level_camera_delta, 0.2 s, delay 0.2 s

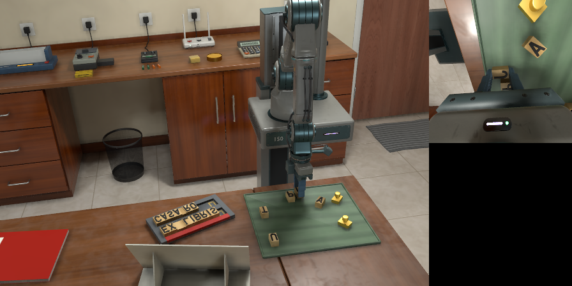R 238 900 1263, 0 100 0, 15 0 -99, 35. Base. Camera 928, -3 49 87, 100 5 0

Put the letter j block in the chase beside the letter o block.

R498480499500501500492 B500500500
